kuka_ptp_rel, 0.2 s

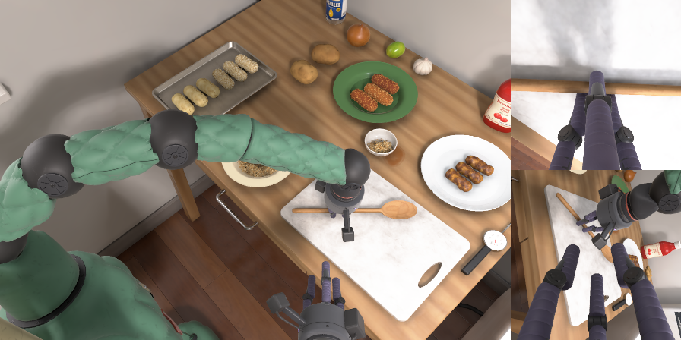R joints 40 -10 42 116 82 51 -67, 437 -236 209, 67 62 -40, 32 25 91, 37. L joints -25 66 23 44 -32 57 121, 638 -102 29, 11 11 -99, 97 -22 8, 18. Torso joints 301. Camera 194 -413 1016, 32 46 -83, 75 -65 -7

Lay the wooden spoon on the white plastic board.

R: PTP_REL {A1 0.19, A2 -0.01, A3 0.02, A4 0.11, A5 -0.04, A6 0.09, A7 -0.19}
L: PTP_REL {A1 0.00, A2 0.17, A3 -0.01, A4 -0.12, A5 -0.02, A6 -0.03, A7 0.03}
L: GRIP(0.0)
